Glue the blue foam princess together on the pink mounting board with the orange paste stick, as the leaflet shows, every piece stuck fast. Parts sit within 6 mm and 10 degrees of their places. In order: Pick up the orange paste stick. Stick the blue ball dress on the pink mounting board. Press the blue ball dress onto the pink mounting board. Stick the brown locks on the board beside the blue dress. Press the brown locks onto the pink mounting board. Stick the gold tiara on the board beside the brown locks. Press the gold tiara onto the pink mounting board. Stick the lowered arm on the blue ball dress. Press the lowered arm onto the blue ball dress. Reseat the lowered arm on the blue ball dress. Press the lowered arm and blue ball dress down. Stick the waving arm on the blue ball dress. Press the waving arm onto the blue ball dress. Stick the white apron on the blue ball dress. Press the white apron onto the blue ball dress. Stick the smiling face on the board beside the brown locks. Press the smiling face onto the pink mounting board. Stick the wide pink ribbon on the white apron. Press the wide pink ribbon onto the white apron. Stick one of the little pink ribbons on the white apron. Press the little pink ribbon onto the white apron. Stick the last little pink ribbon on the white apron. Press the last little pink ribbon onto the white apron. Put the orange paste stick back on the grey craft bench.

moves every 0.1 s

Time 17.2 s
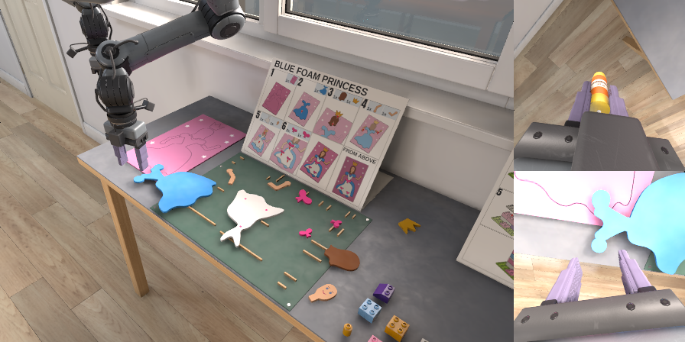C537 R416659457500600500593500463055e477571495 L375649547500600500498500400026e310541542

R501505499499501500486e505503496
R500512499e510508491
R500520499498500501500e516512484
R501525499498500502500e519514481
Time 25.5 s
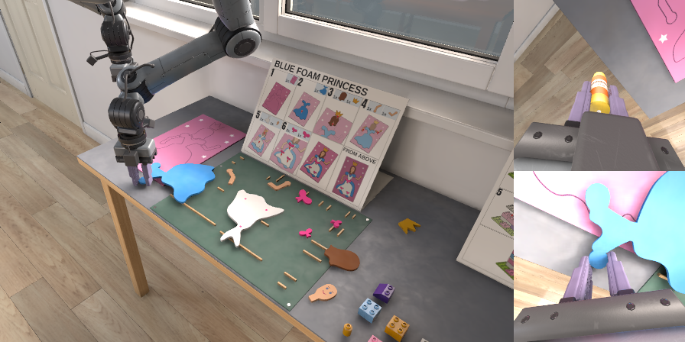C537 R419673456500600500600500493025e487579484 L393651537500600500498500400026e326551547

R500482500500500500504
R500479500
R500480500500499500504
R500484500
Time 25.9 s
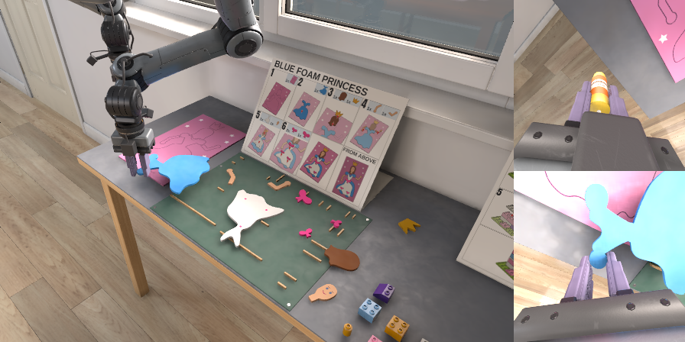C537 R419665455500600500600500493023e488579484 L393651537500600500498500400026e326551547

R500491500500500500500
hold
hold
hold
hold
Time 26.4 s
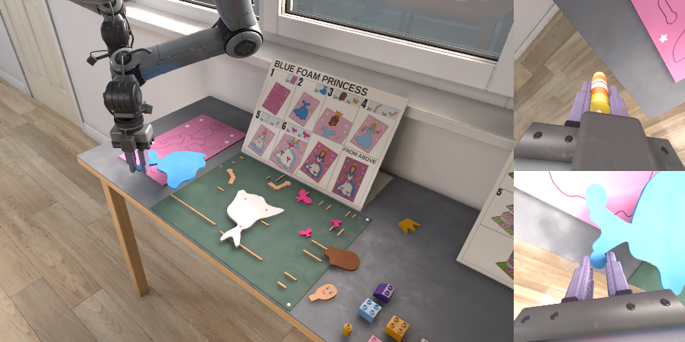C537 R419662455500600500600500493022e488579484 L393651537500600500498500400026e326551547

hold
R508499500500506500500
R519499501500514500500
R535500501500526500500
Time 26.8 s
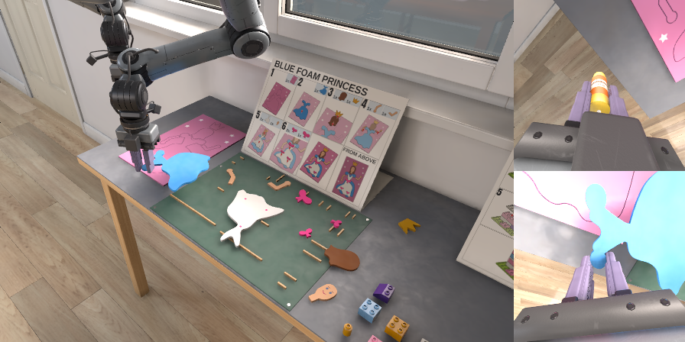C537 R423662456500600500599500483021e493579482 L393651537500600500498500400026e326551547

R548500501500536500500 L502500499
R556500501500542500500 L507500497
R558500501500545500500e569475472 L515501493
R559499502500545500500 L527502486
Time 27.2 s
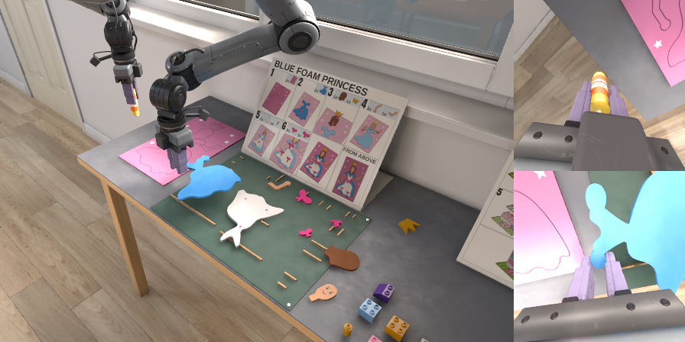C537 R449662456500600500564500423021e521572471 L398651535500600500498500400026e329552548

R559499502500545500500 L538503481
R559500501500545500500 L546504477
R558500502501545500500e545461456 L550505474
R556499502501543501500e534463457 L550505473
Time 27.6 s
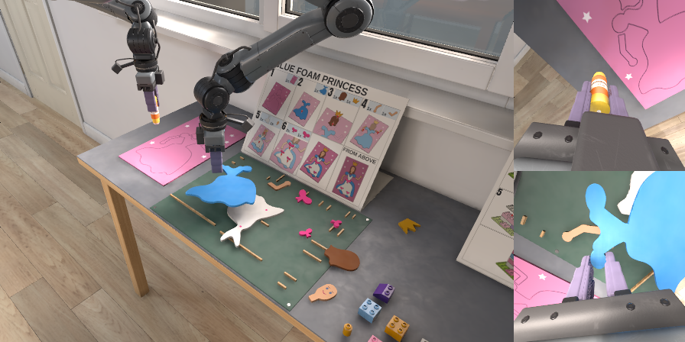C537 R475662457500600500501500400020e544556453 L418653524500600500498500400026e348561548

R552499502500539500500e526467460 L551504474e559510497
R538500501500529500500e515477471 L550504475e561502497
R523500501500518500500e508486483 L547504477e555503491
R510500501500509500500e504494493 L538507481
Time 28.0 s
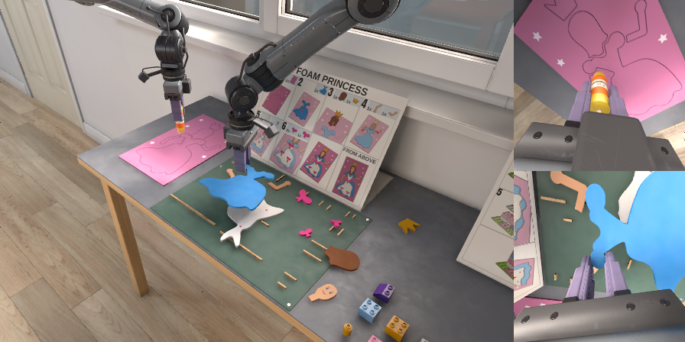C537 R490662458500600501462500407020e552546440 L440655514500600500498500400026e374564545

L527510485
L515513492
L506513497
R500501500 L501508500
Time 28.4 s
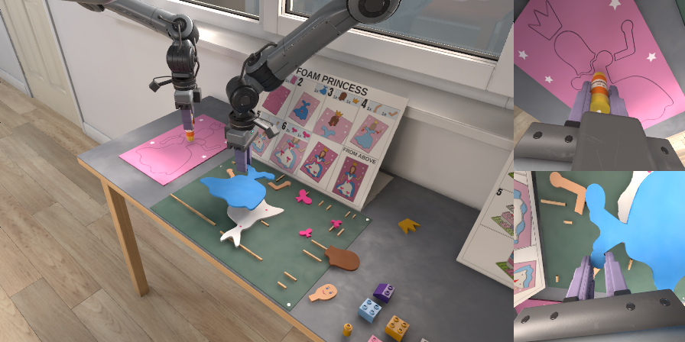C537 R490662458500600501462500408020e552545440 L445660511500600500498500400026e382567540

hold
L499502500
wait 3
L498503499
L494503495
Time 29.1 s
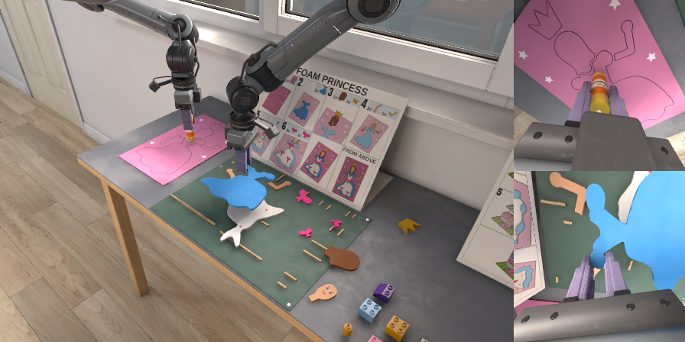C537 R490662457500600500462500408020e552545440 L445660511500600500498500400026e382567540

L488503489
L481503484
L476503482
L474503483
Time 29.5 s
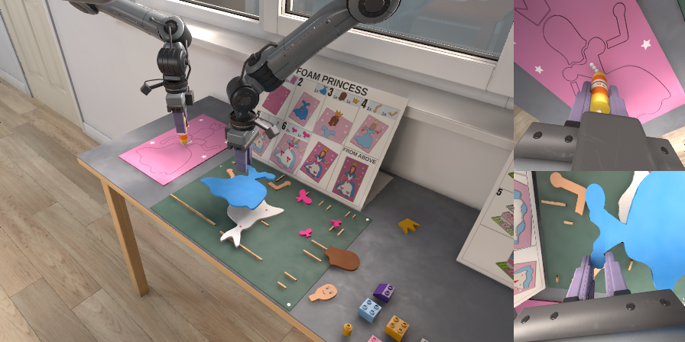C537 R490662458500600500462500408020e552545440 L439660505501600501498501400026e377569540

L472503484
L472503483e484503500
L473503483
L473503483
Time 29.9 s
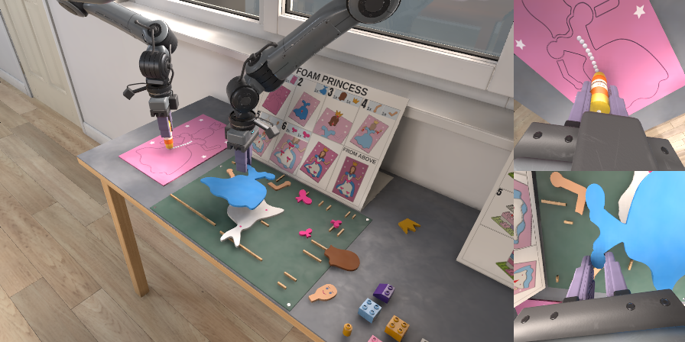C537 R490662458500600501462500408020e552545440 L429660499501600501498501400026e370570540

L472503485
L471503490
L471503495
L478503493
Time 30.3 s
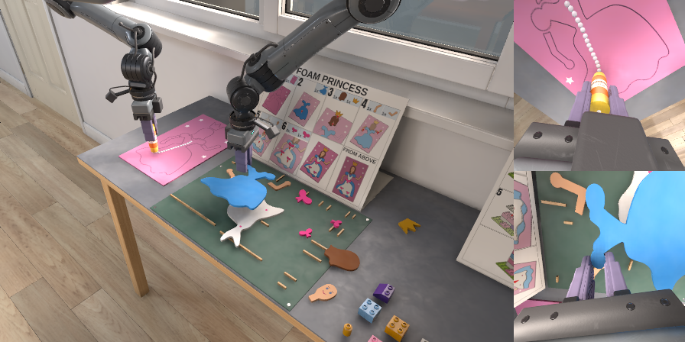C537 R490662457500600500462500408020e552545440 L418660494501600500498500400026e361571540

L488503489
L500503481
L509503476
L516503474e523510487
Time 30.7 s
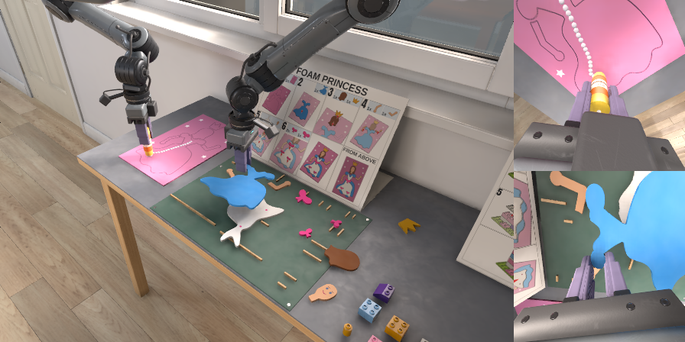C537 R490662458500600501462500408019e552545440 L417660488500600501498501400026e363574537

L520503476e525508487
L522503478
L523503480
L524503484
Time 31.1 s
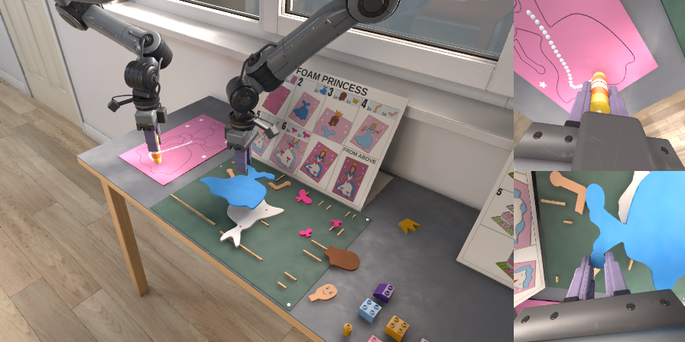C537 R490662458500600500462500408019e552545440 L426660479499600501498501400026e375577530

L524503488
L523503501
L521503514
L519503523
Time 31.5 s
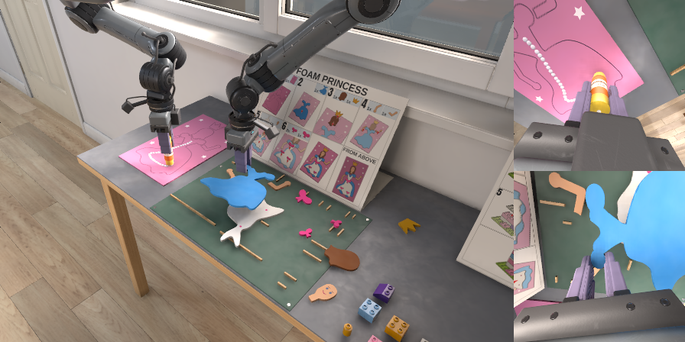C537 R490662457500600500462500408019e552545440 L436660479499600500498500400026e382577528

L516503526
L509503528e499491513
L503503530e495490515
L498503528
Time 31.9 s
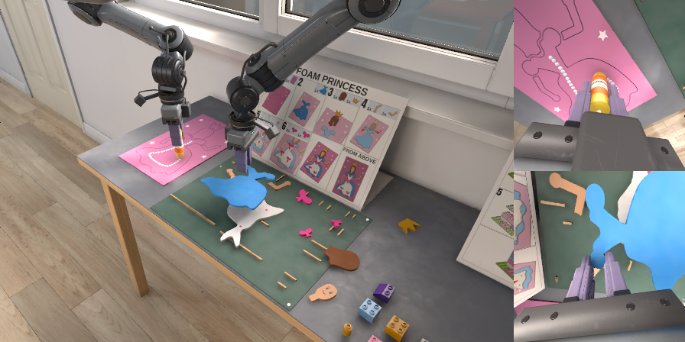C537 R490662457500600500462500408019e552545440 L440660489500600499498499400026e382573533

R499500502 L497502522
R495500506 L497496513
R489501513 L496489508e501491510
R479502525 L489486510e500482520
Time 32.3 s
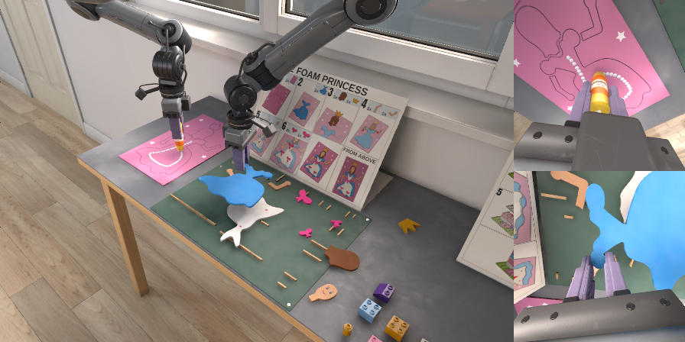C537 R488662460500600500462500408019e551547442 L439658495500600500498500400026e380571537

R470503536 L479488518e491476527
R464504543 L466492528e473478527
R461504546 L458494533e456482524
R461504546 L455496534e448482520
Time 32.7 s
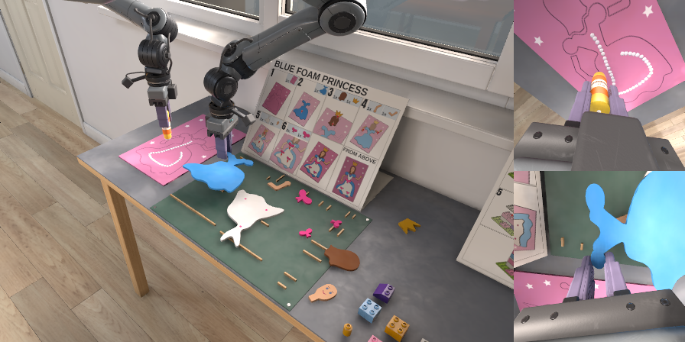C537 R473663478500600501462500408019e541558460 L426654506500600500498500400026e369561548

R461504545 L455496535
R462504545 L456496536
R462504545 L455496535e443482504
R462504545 L455496535
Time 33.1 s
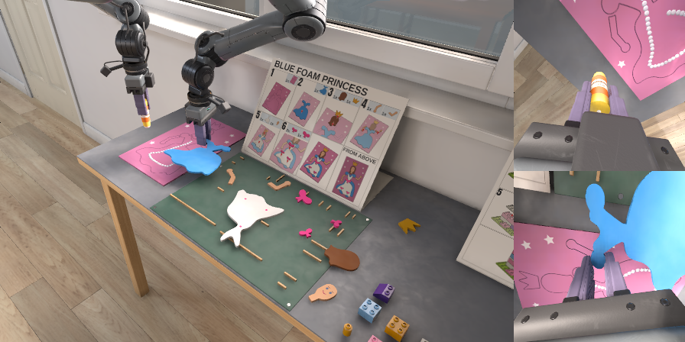C537 R458665495500600500462500408019e523567477 L409652520500600500498500400026e345553553

R462504545 L455496535500499500500
R464503543e457503531 L456495535
R467503539e460500527 L456495535
R476502528 L459496533
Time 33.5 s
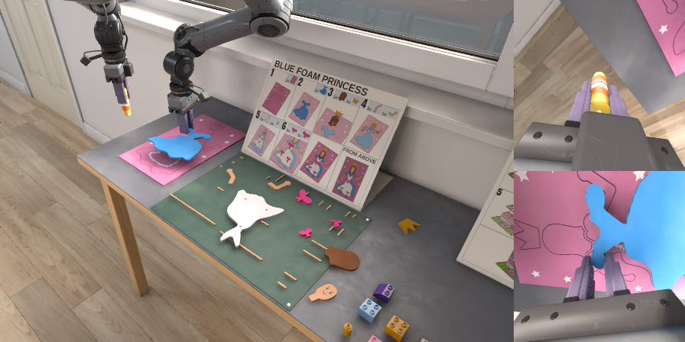C537 R440667517500600500462500408019e505569490 L387650537500600500499500400026e323543550

R486501517 L464497529
R495501507 L474498521
L484499513
L493499506
